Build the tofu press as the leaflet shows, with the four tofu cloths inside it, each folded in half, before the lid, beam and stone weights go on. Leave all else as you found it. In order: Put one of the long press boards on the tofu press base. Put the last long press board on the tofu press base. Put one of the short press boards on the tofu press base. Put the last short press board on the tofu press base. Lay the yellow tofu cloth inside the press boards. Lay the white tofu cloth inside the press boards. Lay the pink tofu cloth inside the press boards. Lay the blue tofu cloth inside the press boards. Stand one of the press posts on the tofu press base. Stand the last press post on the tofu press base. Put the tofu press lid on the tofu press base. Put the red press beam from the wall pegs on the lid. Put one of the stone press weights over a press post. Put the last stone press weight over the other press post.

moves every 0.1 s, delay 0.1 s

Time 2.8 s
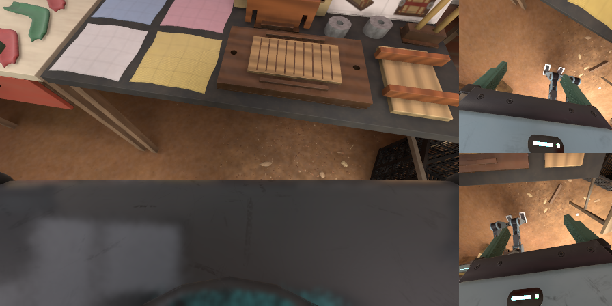C569 R601523290500600500600500500110e633489223 L401540304500600501600500500110e370488233 E500569

hold
R498501501500498500500
R497502502500496500494
R494502504500493500500
R492503505500490500494
R490505507500487500500
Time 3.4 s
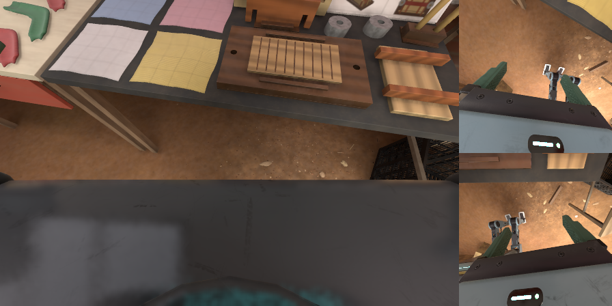C569 R599523290500600500600500506104e632488224 L401540304500600501600500500110e370488233 E500569

R488505509500484500493
R487506509500483500500
R486506509500482500494
R486506510500482500500
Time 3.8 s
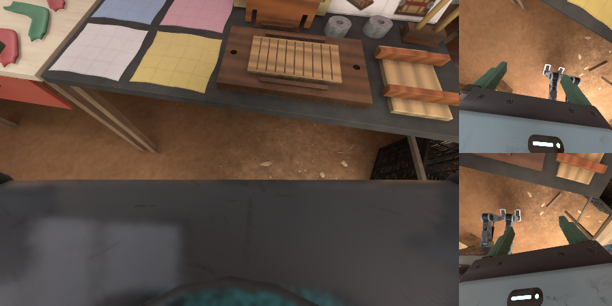C569 R594525294500600499596500528091e631487228 L401540304500600501600500500110e370488233 E500569

R486506510500482500493
R486506510501482501500
R486506509500482500493
R486506509500483500500
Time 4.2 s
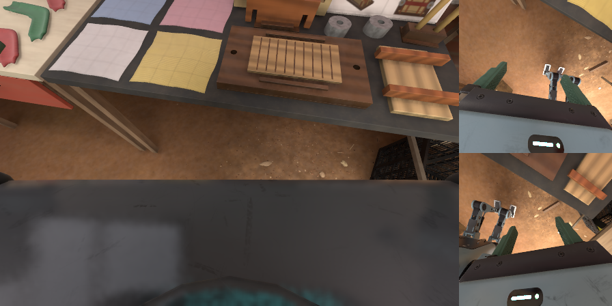C569 R588528298500600500584500554078e629485234 L401540304500600501600500500110e370488233 E500569

R485506510500483500493
R486506510500482500500
R486506510500482500493
R486506509500482501500
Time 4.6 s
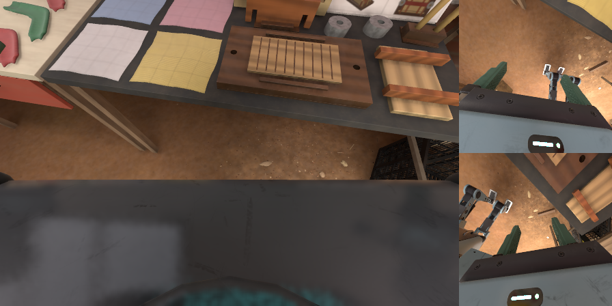C569 R582531302501600499567500574064e626484240 L401540304500600501600500500110e370488233 E500569

R486506509501482501494
R486507509501482500500
R486507509500483500493
R486506510500483500500
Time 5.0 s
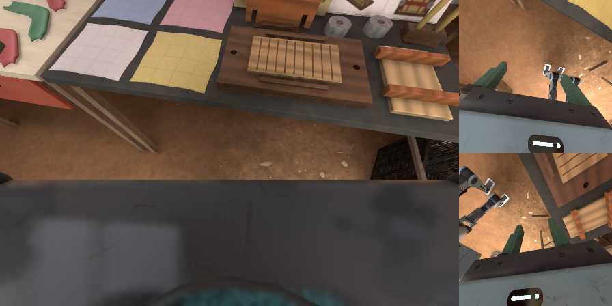C569 R576534306500600500544500590051e623483245 L401540304500600501600500500110e370488233 E500569

R486506510500482500494
R487506509500483500500
R488505509500484500496
R489504507500486500500
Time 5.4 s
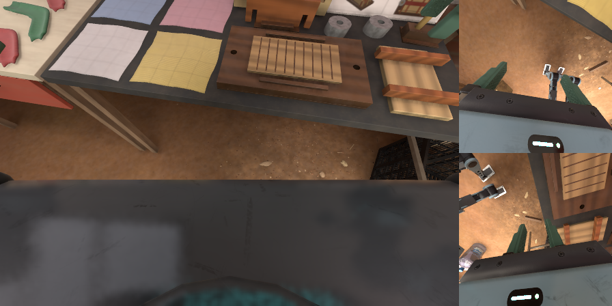C569 R569536310500600499519501598038e619483252 L401540304500600501600500500110e370488233 E500569

R491504506500489500500
R494503504501492500500
R496502503501495500500
hold
